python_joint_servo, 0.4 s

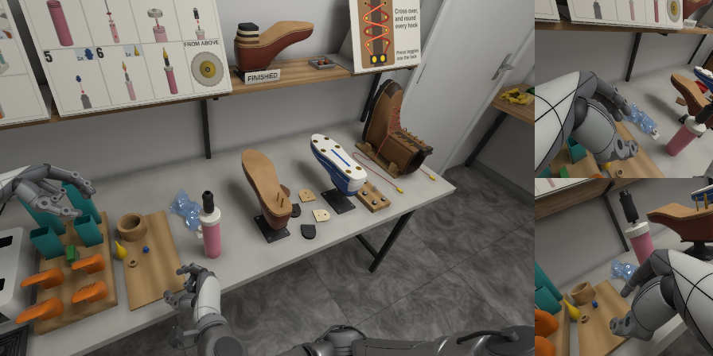R joints 26 -1 -67 108 -47 -93 129, 526 132 95, 69 54 -48, 67 -72 15, 21, tips 14 24 134, 16 76 136, 7 47 80, -11 44 72. L joints 90 78 -84 90 145 -45 8, 681 264 269, -25 -66 -71, -94 34 1, 38, tips 14 -24 134, 26 -78 135, 7 -78 135, -11 -44 71. Torso joints 626. Base. Camera 176 118 713, 64 -37 -67, -44 -89 7
right.servo_j([0.452, -0.023, -1.169, 1.884, -0.818, -1.617, 2.253])
right.gripper.move(0.021)
right.move_thumb(0.014, 0.024, 0.134)
right.move_index(0.016, 0.076, 0.136)
right.move_middle(0.007, 0.047, 0.080)
right.move_ring(-0.011, 0.044, 0.072)
left.servo_j([1.573, 1.365, -1.466, 1.574, 2.533, -0.785, 0.135])
left.gripper.move(0.038)
left.move_thumb(0.014, -0.024, 0.134)
left.move_index(0.026, -0.078, 0.135)
left.move_middle(0.007, -0.078, 0.135)
left.move_ring(-0.011, -0.044, 0.071)
torso.move(0.626)
base.move(0.000, 0.000, 0.000)

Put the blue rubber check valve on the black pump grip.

right.servo_j([0.672, -0.001, -1.166, 1.739, -0.499, -1.630, 2.127])
right.gripper.move(0.012)
right.move_thumb(0.015, 0.027, 0.135)
right.move_index(0.016, 0.072, 0.135)
right.move_middle(0.006, 0.047, 0.080)
right.move_ring(-0.010, 0.044, 0.072)
left.servo_j([1.504, 1.397, -1.408, 1.538, 2.549, -0.836, 0.072])
left.move_thumb(0.014, -0.023, 0.134)
